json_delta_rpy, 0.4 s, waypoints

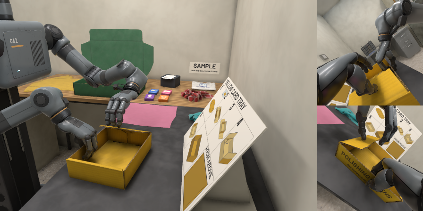R 460 -224 31, 0 0 -100, 100 0 0, 0, tips 17 42 124, 24 56 124, 6 54 125, -13 52 120. L 539 -146 113, -5 -49 -87, 9 86 -50, 46, tips 17 -16 124, 26 -78 124, 6 -79 124, -15 -78 121. Base. Camera 803 -809 444, -15 92 -35, 99 16 1

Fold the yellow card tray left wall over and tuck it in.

{"right": {"position": {"x": -2.4, "y": -0.1, "z": -8.2}, "rotation": {"roll": 0.2, "pitch": 0.8, "yaw": 0.0}, "thumb": {"thumb_x": 3.4, "thumb_y": 25.6, "thumb_z": -11.8}, "index": {"index_x": -1.1, "index_y": -16.0, "index_z": -6.8}, "middle": {"middle_x": 0.0, "middle_y": -6.5, "middle_z": -2.6}, "ring": {"ring_x": -0.1, "ring_y": -2.5, "ring_z": -1.0}}, "left": {"position": {"x": 1.1, "y": 1.0, "z": -4.6}, "rotation": {"roll": 0.2, "pitch": 0.1, "yaw": -0.9}, "grip": 0.39, "thumb": {"thumb_x": 0.3, "thumb_y": -6.7, "thumb_z": 0.0}, "index": {"index_x": 0.0, "index_y": 5.0, "index_z": 0.0}, "middle": {"middle_x": 0.0, "middle_y": 5.0, "middle_z": 0.0}, "ring": {"ring_x": 1.0, "ring_y": 6.0, "ring_z": 0.0}}}
